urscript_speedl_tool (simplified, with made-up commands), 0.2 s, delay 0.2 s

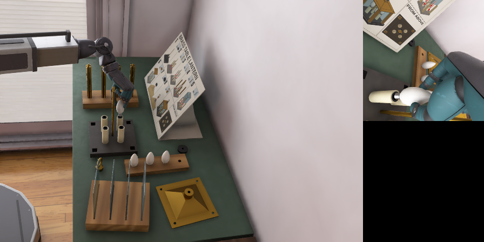R -100 960 1108, -10 91 -39, 97 0 -25, 7, tips 15 26 122, 16 64 122, 7 33 70, -8 29 64, -17 31 57. Base. Camera 1906, 10 67 73, 99 -15 0

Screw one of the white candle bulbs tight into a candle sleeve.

speedl(in_tool([0.002, -0.003, 0.010, 0.00, 0.00, 0.00]), a=5)
rq_move(255)
set_thumb([0.000, 0.000, 0.000])
set_index([0.000, 0.000, 0.000])
set_middle([0.000, 0.000, 0.000])
set_ring([0.000, 0.000, 0.000])
set_little([0.000, 0.000, 0.000])
set_base([0.000, 0.000, 0.00])
